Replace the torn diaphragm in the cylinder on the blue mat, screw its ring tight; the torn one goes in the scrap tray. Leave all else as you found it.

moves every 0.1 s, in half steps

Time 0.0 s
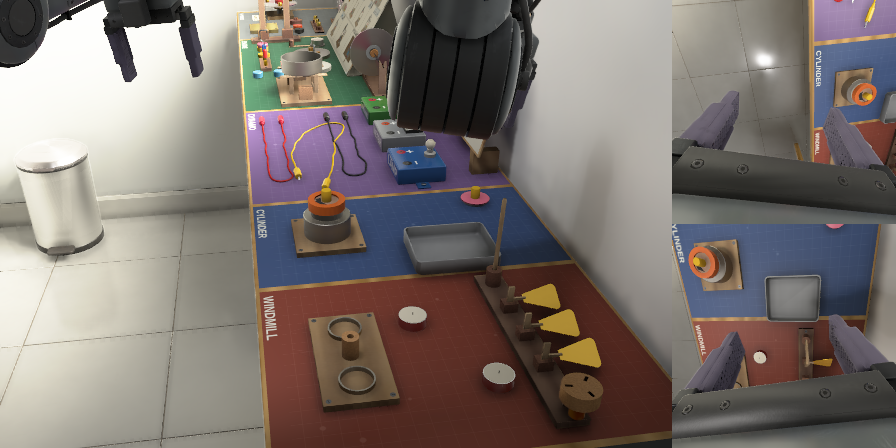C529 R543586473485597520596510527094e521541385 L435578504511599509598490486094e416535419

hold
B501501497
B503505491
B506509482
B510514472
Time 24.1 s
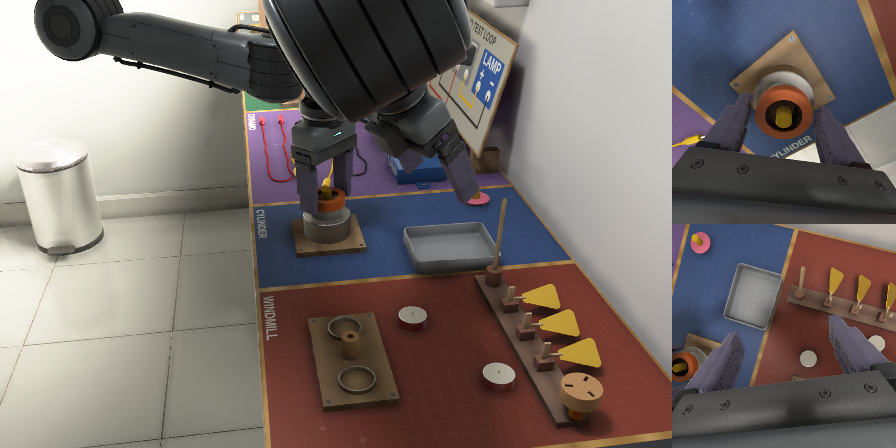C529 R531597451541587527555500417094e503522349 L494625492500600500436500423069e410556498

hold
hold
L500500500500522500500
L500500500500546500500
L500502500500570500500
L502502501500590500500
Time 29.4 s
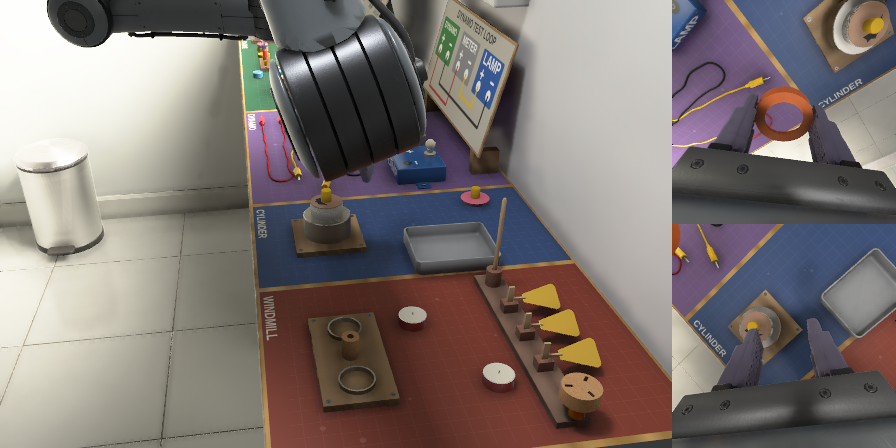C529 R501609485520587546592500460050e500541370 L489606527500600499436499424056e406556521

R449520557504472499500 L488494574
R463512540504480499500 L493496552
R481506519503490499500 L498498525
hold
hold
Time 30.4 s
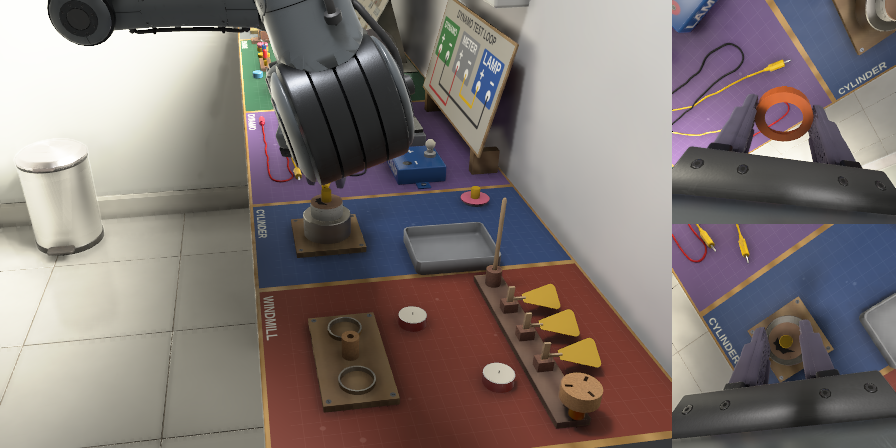C529 R494617494514586550596500472032e499547380 L488605537500600500436500423056e405556523

R499534502
R498524499
R501512498
hold
R500500500
R500500500500500500477
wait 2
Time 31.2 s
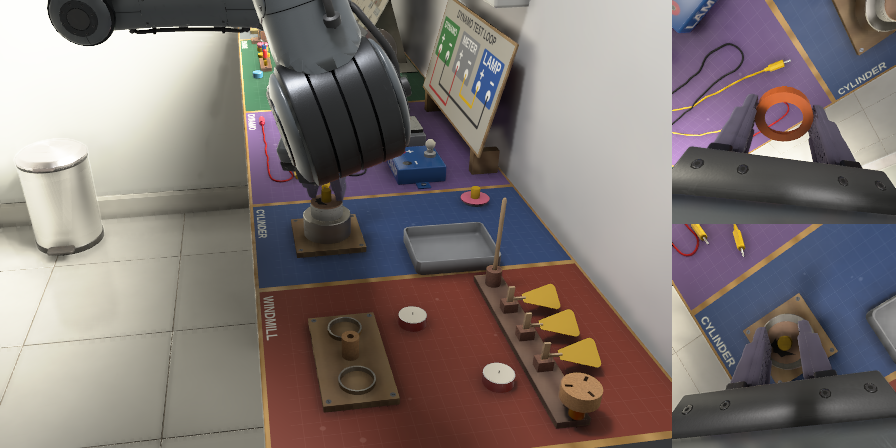C529 R494622494514586550596500472032e499548382 L488605537500600500436500423056e405556523

hold
hold
hold
hold
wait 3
R500488500
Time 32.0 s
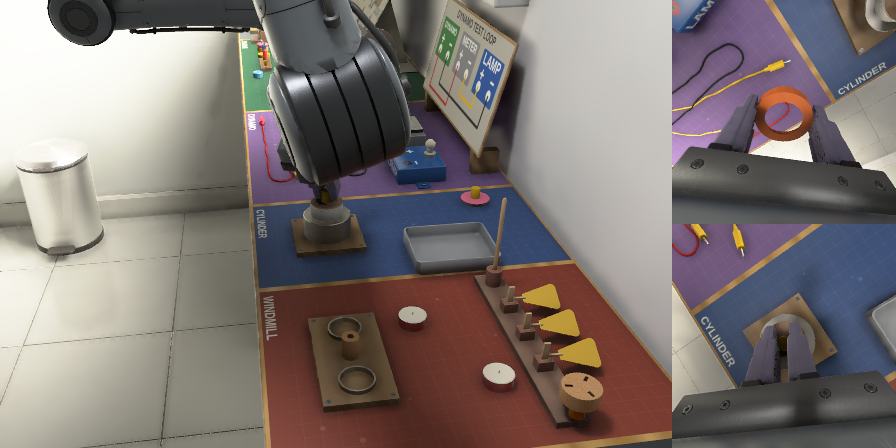C529 R494622494514586550596500472014e499548382 L488605537500600500436500423056e405556523

R504476499
R521474494500502500500e502494488
R540478488500506500500
R561488482500514500500
R581494479500522500500
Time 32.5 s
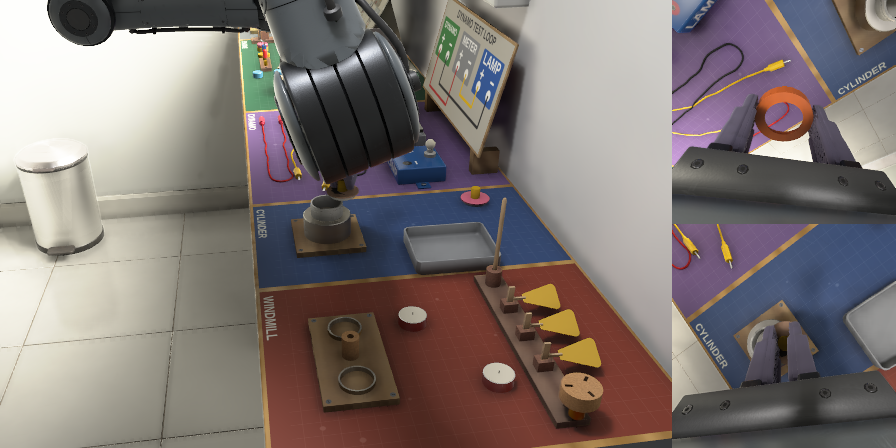C529 R500616492516586549595500469014e501545378 L488605537500600500436500423056e405556523

R590502475500528500500
R594506472500532500500
R594508470500534500500e500496494
R594510472500534500500e496500499
R589520473500530500500e500502506
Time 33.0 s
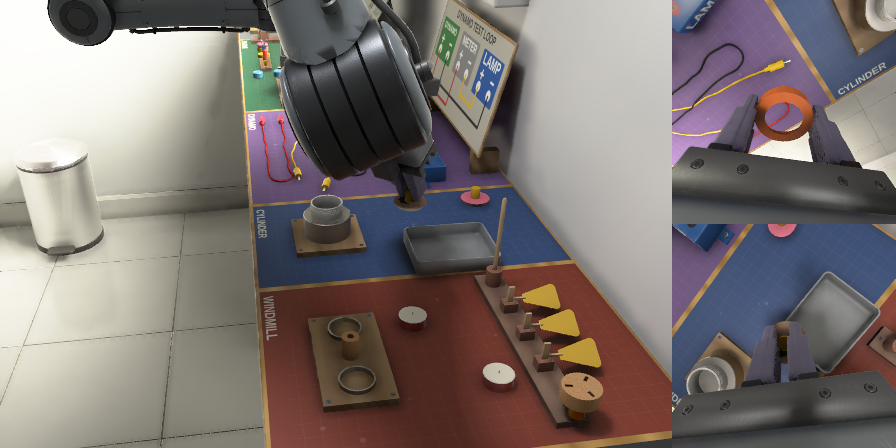C529 R528618484530586542580501440014e502544376 L488605537500600500436500423056e405556523

R582532475500528500500e503506511
R556536483501520498500e499508515
R526536492499512497500
R508522496
R502506501500502500500
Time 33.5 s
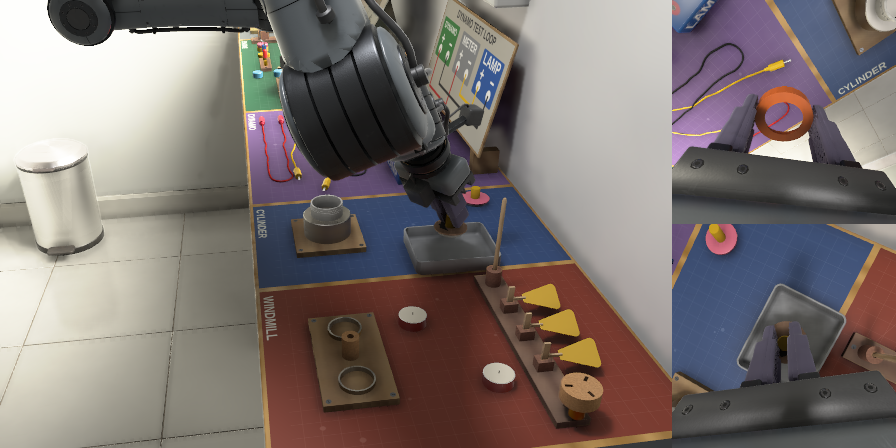C529 R541626480537586536569500428014e502545379 L488605537500600500436500423056e405556523

hold
hold
R500514500
R500528500
R498532499
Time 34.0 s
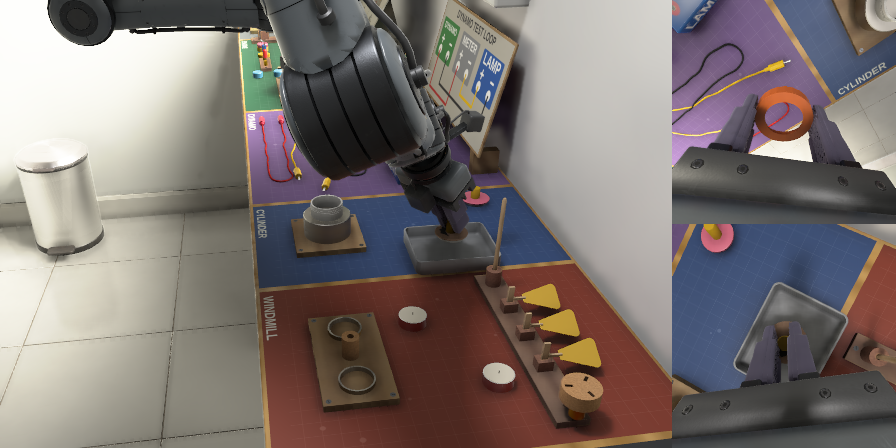C529 R542630480537586536569500428014e502546380 L488605537500600500436500423056e405556523

R498532499
R500526500
R500518500500500500518
hold
R500502500
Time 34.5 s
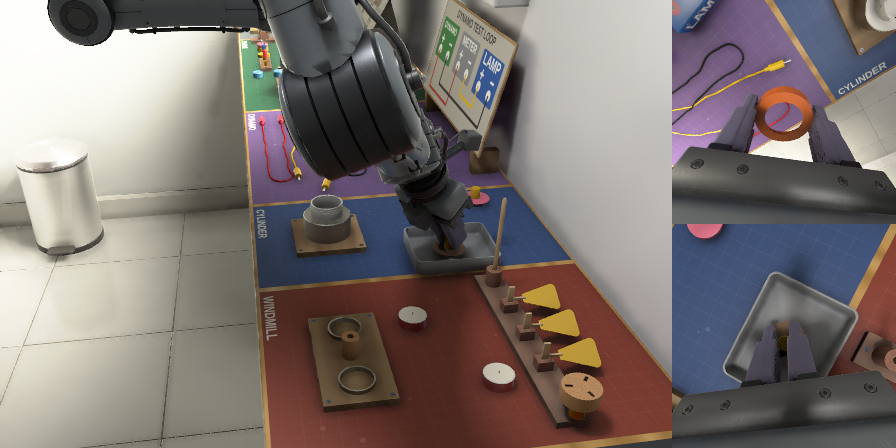C529 R541636480537586536569500428014e501547382 L488605537500600500436500423056e405556523

hold
hold
hold
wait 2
R503478505
R506458515500498500516
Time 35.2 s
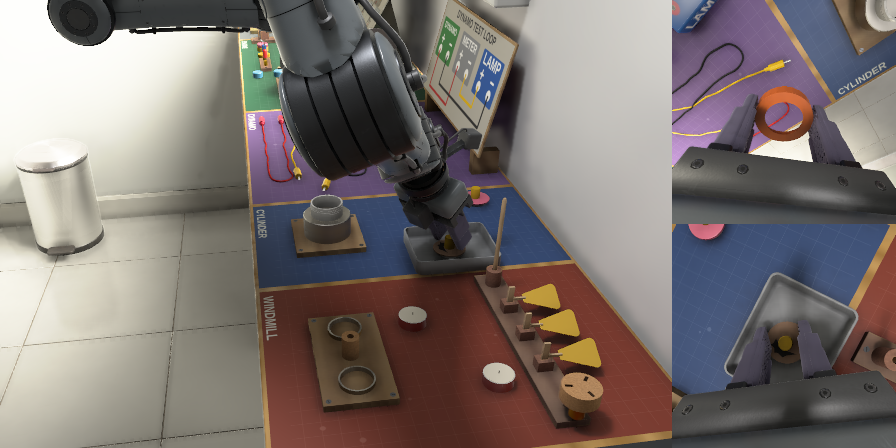C529 R541634481537586536569500428032e502547382 L488605537500600500436500423056e405556523

R520456547500496500500
R533468583503492499500e513514561
R539480604503490499500e516518584 L501498504
R538490601503490499500e522512592
R540494600503490499500e523504596
